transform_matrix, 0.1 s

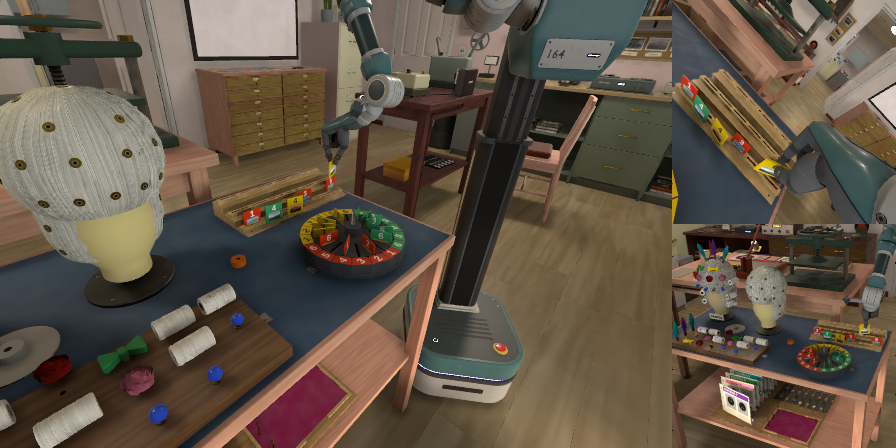R 112 -502 133, -7 -9 -99, -37 -92 11, 0, tips 15 39 124, 17 52 125, 6 45 63, -10 41 57, -22 41 51. Base. Camera 943 -396 414, -86 -9 -50, -13 99 4
matrix: 0.928 -0.366 -0.074 0.112 -0.372 -0.924 -0.088 -0.502 -0.036 0.109 -0.993 0.133; gripper: 0.000; thumb: 0.015 0.039 0.124; index: 0.017 0.052 0.125; middle: 0.006 0.045 0.063; ring: -0.010 0.041 0.057; little: -0.022 0.041 0.051
base: 0.000 0.000 0.000

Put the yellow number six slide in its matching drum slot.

matrix: 0.982 -0.172 -0.081 0.174 -0.179 -0.979 -0.099 -0.479 -0.062 0.112 -0.992 0.128; thumb: 0.016 0.050 0.121; index: 0.019 0.041 0.121; ring: -0.010 0.043 0.056; little: -0.021 0.041 0.051
